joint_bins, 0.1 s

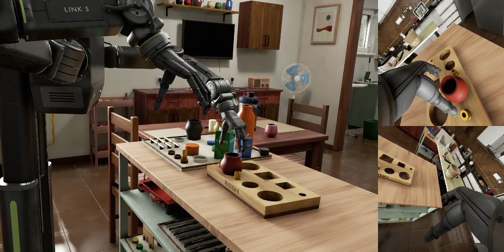R joints 68 113 -52 132 87 -66 37, 361 -422 318, 0 1 -100, 98 -18 0, 81, tips 13 -10 103, 18 89 104, 3 90 105, -11 90 102, -24 88 86. L joints 93 19 -111 82 93 -34 5, 566 -37 130, -2 0 -100, -52 85 1, 81, tips 12 9 104, 20 -88 105, 5 -88 106, -9 -34 52, -19 -34 46. Torso joints 797. Base. Camera 307 -1086 426, 11 97 -21, 99 -10 4

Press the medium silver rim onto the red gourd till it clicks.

128 128 128 128 128 128 128 255 128 128 128 128 128 128 128 128 128 128 128 128 128 128 128 134 138 121 143 108 128 158 255 128 128 128 128 128 128 128 128 128 128 128 129 128 128 129 128 128 128 128
